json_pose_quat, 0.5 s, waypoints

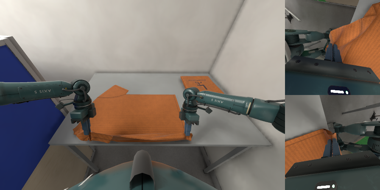R 388 -235 75, -48 0 -88, -88 1 48, 4. L 357 253 144, -44 1 -90, 90 0 -44, 3. Base. Head 0 42. Camera 113 0 589, 74 0 -67, 0 -100 0
{"right": {"position": [0.388, -0.235, 0.075], "rotation": [0.176, 0.682, -0.687, -0.177], "gripper": 0.004}, "left": {"position": [0.357, 0.253, 0.144], "rotation": [0.162, -0.690, -0.688, 0.155], "gripper": 0.003}, "base": [0.000, 0.000, 0.000], "head": [-0.001, 0.735]}

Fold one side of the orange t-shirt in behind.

{"right": {"position": [0.368, -0.234, 0.070], "rotation": [0.159, 0.687, -0.691, -0.159], "gripper": 0.001}, "left": {"position": [0.302, 0.254, 0.117], "rotation": [0.159, -0.691, -0.688, 0.152], "gripper": 0.000}}
